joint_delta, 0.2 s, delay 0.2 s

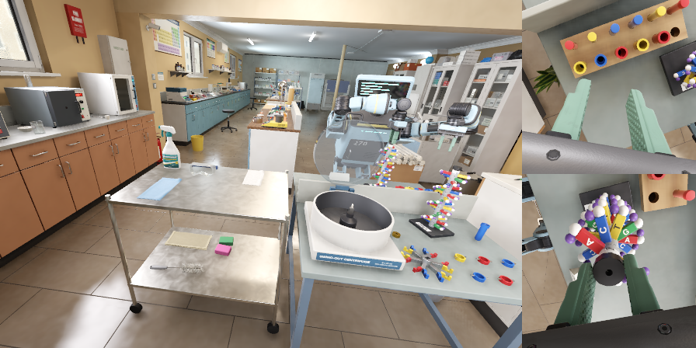R joints 151 11 -92 89 -61 94 -15, 449 14 331, 0 2 -100, 100 7 0, 29. L joints 144 50 -86 99 -77 95 20, 536 249 334, 21 -13 -97, -52 -85 0, 36. Torso joints 346. Base. Camera 1801 -595 618, -91 -10 -40, -14 99 6

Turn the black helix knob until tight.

R555493432497555456920471 B500500500
